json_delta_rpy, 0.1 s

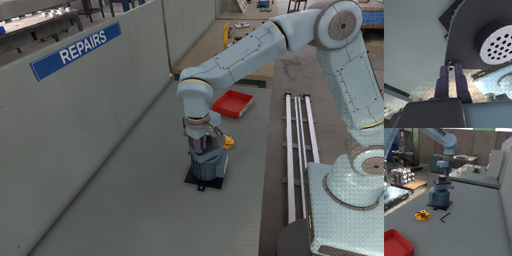R 542 143 187, 0 1 -100, -44 -90 0, 11. Camera 388 629 648, 26 -75 -61, -96 -29 -6

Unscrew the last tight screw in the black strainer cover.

{"arm": {"position": {"x": -1.0, "y": 0.3, "z": 0.0}, "rotation": {"roll": 0.4, "pitch": -0.2, "yaw": 12.0}, "grip": 0.11}}
